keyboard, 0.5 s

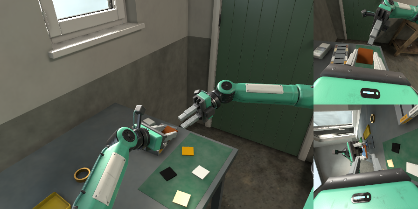R 72 487 675, -83 29 -48, 21 95 22, 36. L 10 498 635, 64 36 67, 72 0 -69, 49. Camera 685, -3 52 86, 100 5 0

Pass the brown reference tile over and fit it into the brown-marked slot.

R> a20 f8 s10 x9 L> x10
